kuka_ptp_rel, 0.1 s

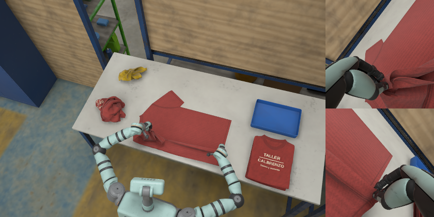R joints 76 73 -53 95 88 -79 66, 632 -298 909, -2 -1 -100, 100 0 -2, 0, tips 14 42 101, 18 48 106, 3 43 104. L joints 87 70 -51 102 99 -91 70, 604 220 993, -1 0 -100, -99 17 1, 0, tips 17 -41 102, 19 -51 106, 5 -43 103. Torso joints 157. Base. Camera -181 -360 2877, 45 25 -86, 34 -94 -9

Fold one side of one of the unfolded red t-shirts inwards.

R: PTP_REL {A1 0.29, A2 -0.46, A3 -0.23, A4 -0.86, A5 0.71, A6 -0.54, A7 -0.09}
L: PTP_REL {A1 0.19, A2 -2.12, A3 -0.37, A4 -3.48, A5 -0.87, A6 0.39, A7 -1.63}
